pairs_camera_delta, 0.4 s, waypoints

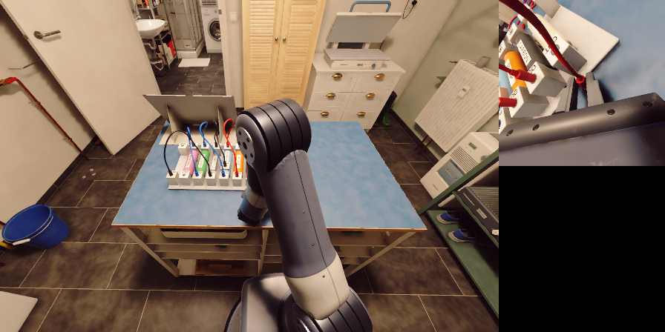R 49 104 796, 19 -16 97, 83 55 -7, 17. Base. Camera 692, 0 -68 -74

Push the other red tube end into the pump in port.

position x=+0 y=-2 z=-1 rotation rx=+0.0 ry=+0.1 rz=-0.1 grip=-17 | base forward=+0 left=+0 turn_left=+0.0
